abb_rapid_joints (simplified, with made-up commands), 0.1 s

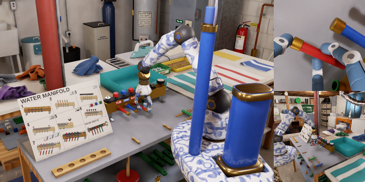R joints -29 34 2 104 -1 43 8, 455 237 73, -1 0 -100, 91 41 -1, 38, tips 0 -54 147, 13 3 149, -13 3 149. Torso joints 579. Base. Camera -983 645 856, 88 -23 -41, -24 -97 2
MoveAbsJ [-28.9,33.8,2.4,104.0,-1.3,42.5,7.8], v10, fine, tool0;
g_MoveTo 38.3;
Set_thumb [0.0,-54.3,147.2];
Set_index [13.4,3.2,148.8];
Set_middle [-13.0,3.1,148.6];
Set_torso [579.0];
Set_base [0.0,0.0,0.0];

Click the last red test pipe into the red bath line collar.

MoveAbsJ [-28.7,34.2,2.4,103.1,-1.3,43.0,7.6], v40, fine, tool0;
g_MoveTo 23.9;
Set_thumb [0.0,-53.0,147.3];
Set_index [-2.7,0.7,142.0];
Set_middle [2.7,0.1,141.6];
